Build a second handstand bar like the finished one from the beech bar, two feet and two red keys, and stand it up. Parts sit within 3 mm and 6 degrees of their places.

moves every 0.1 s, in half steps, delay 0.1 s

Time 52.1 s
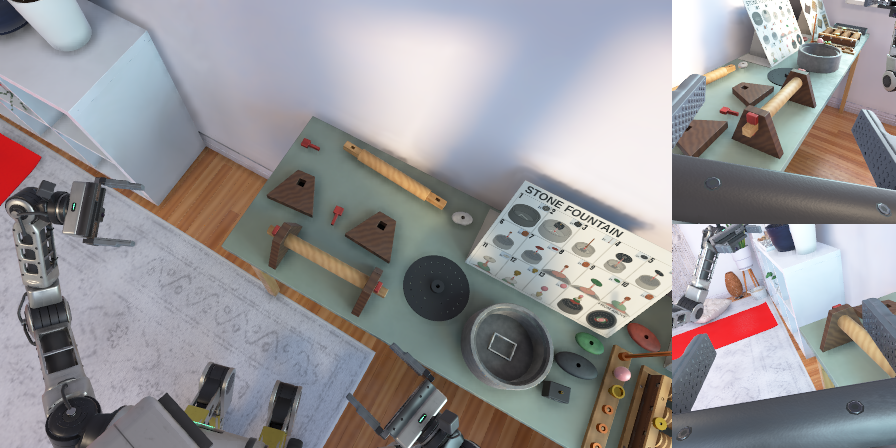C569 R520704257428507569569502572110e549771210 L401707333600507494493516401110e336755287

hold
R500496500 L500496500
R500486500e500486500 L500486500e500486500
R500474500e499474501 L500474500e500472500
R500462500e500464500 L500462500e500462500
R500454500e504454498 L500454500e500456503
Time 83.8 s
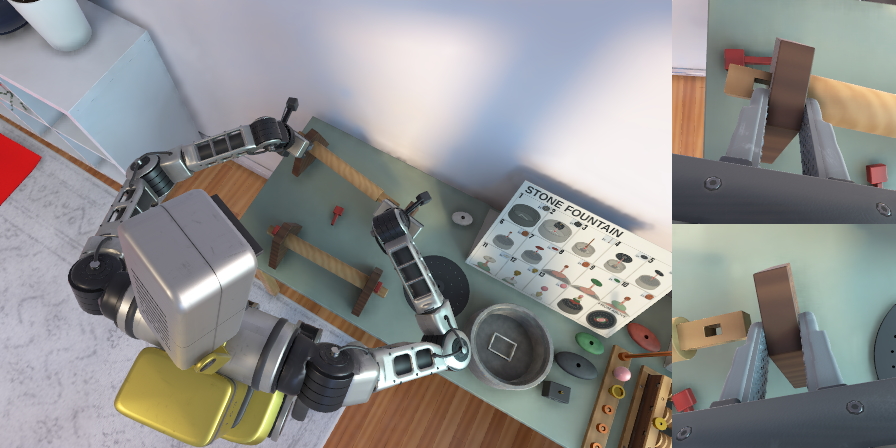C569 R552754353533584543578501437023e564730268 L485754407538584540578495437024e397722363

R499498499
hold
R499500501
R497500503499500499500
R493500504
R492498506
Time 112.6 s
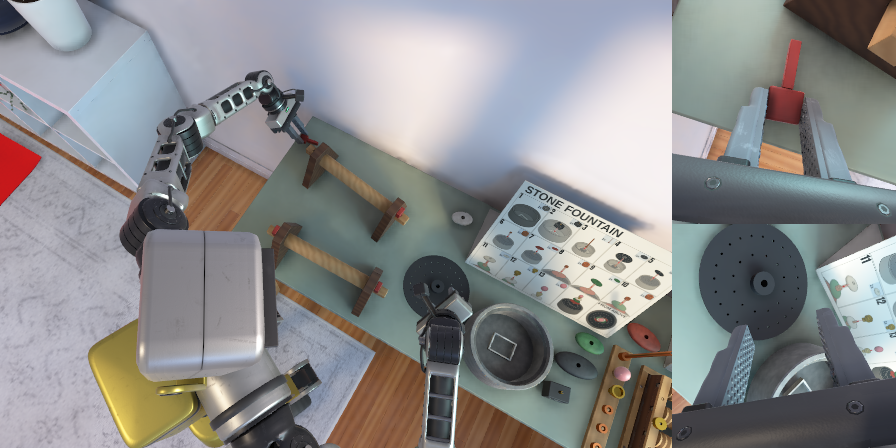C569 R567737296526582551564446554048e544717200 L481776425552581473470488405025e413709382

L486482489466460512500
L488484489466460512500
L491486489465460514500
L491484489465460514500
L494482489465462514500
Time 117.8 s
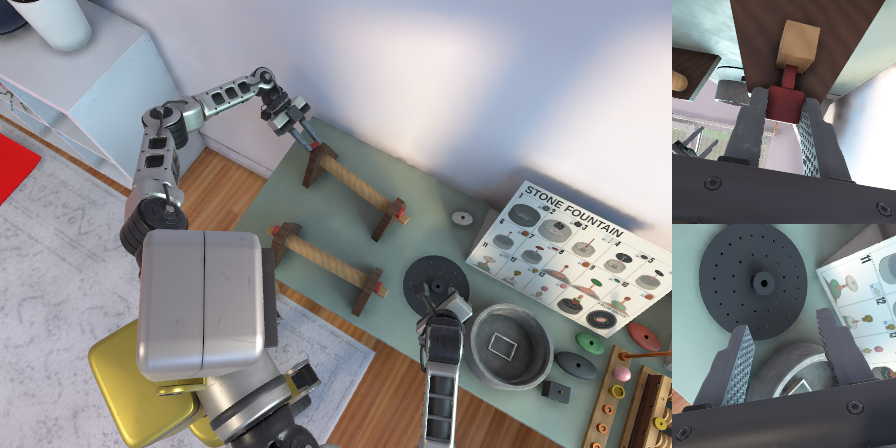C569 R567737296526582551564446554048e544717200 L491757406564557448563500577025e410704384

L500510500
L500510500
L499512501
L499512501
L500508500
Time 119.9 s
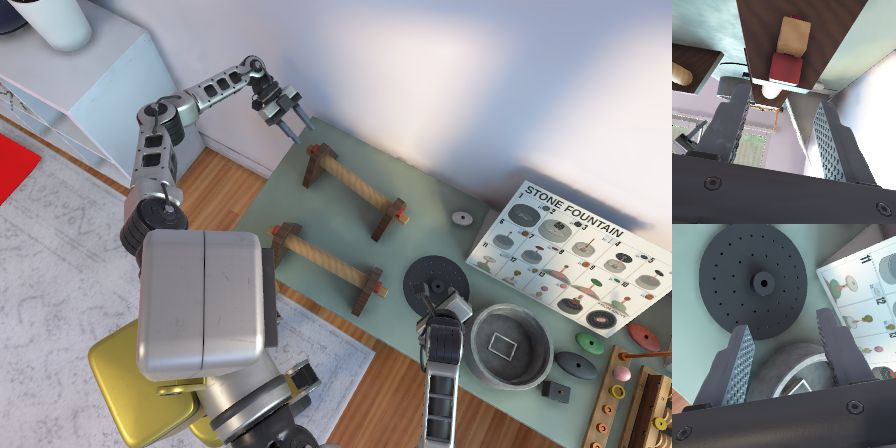C569 R567737296526582551564446554048e544717200 L483748412564557448563500577048e406699385

L483454515
L490472507
L496486504
hold
hold
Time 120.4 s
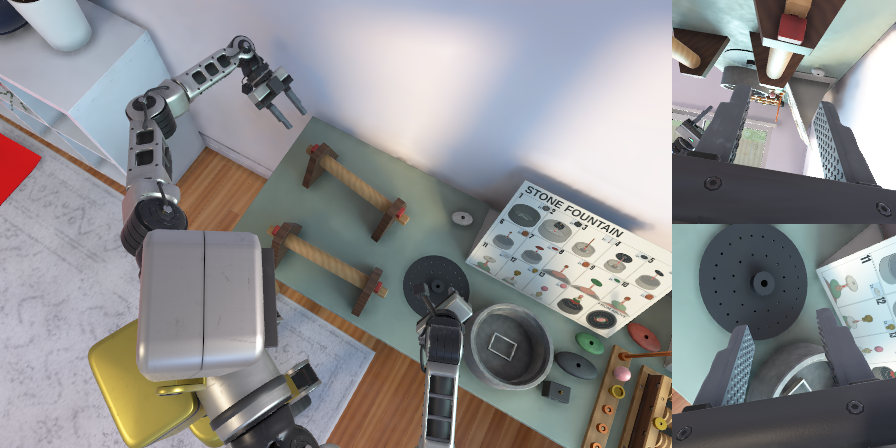C569 R567737296526582551564446554048e544717200 L480739415564557448563500577048e404696385

hold
hold
hold
hold
hold
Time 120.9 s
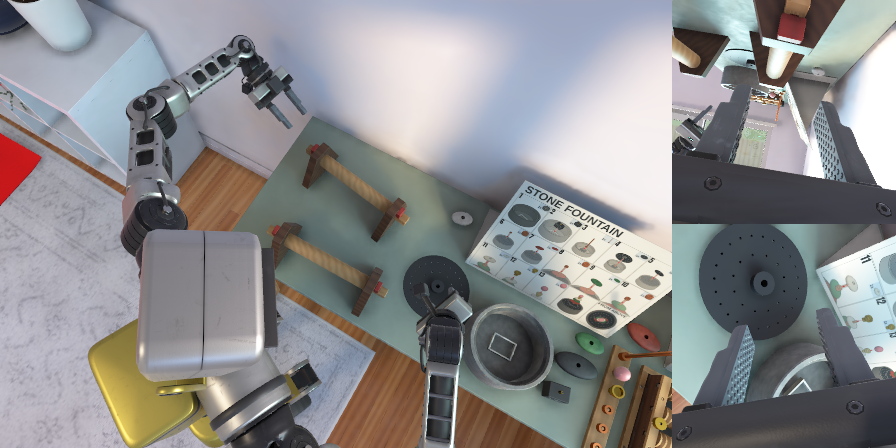C569 R567737296526582551564446554048e544717200 L480739415564557448563500577048e405696385

hold
hold
hold
hold
hold
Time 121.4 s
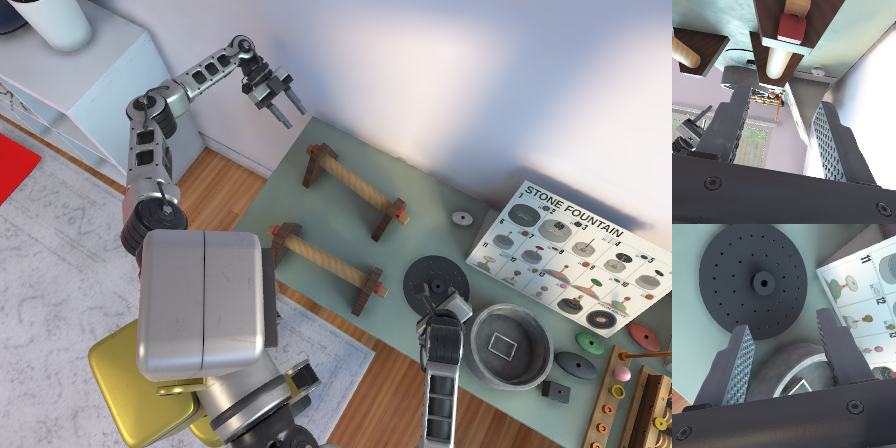C569 R567737296526582551564446554048e544717200 L480739415564557448563500577048e405696385

done
